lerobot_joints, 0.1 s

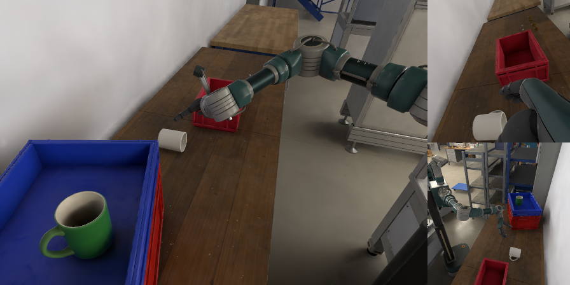R joints 102 83 -117 90 -142 95 1, 439 -674 1109, 47 -63 -62, -84 -52 -11, 96, tips 15 -12 123, 22 106 124, 4 106 126, -13 107 122, -28 104 102. Torso joints 808. Camera 773 11 1558, -44 -67 -60, -86 51 6
{"j1.pos": 102.4, "j2.pos": 82.9, "j3.pos": -117.0, "j4.pos": 90.4, "j5.pos": -141.8, "j6.pos": 94.7, "j7.pos": 1.2, "grip.pos": 100, "thumb_x.pos": 14.7, "thumb_y.pos": -12.2, "thumb_z.pos": 122.6, "index_x.pos": 21.5, "index_y.pos": 106.0, "index_z.pos": 123.9, "middle_x.pos": 3.8, "middle_y.pos": 106.3, "middle_z.pos": 125.6, "ring_x.pos": -12.8, "ring_y.pos": 107.4, "ring_z.pos": 121.9, "little_x.pos": -28.0, "little_y.pos": 104.3, "little_z.pos": 102.2, "t1.pos": 808.2}

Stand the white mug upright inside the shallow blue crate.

{"j1.pos": 98.4, "j2.pos": 82.9, "j3.pos": -120.1, "j4.pos": 89.8, "j5.pos": -148.1, "j6.pos": 91.6, "j7.pos": -0.3, "grip.pos": 100, "thumb_x.pos": 14.8, "thumb_y.pos": -12.1, "thumb_z.pos": 122.7, "index_x.pos": 21.4, "index_y.pos": 106.3, "index_z.pos": 124.6, "middle_x.pos": 3.8, "middle_y.pos": 106.5, "middle_z.pos": 125.5, "ring_x.pos": -12.8, "ring_y.pos": 107.3, "ring_z.pos": 121.9, "little_x.pos": -28.6, "little_y.pos": 104.6, "little_z.pos": 101.9, "t1.pos": 808.2}
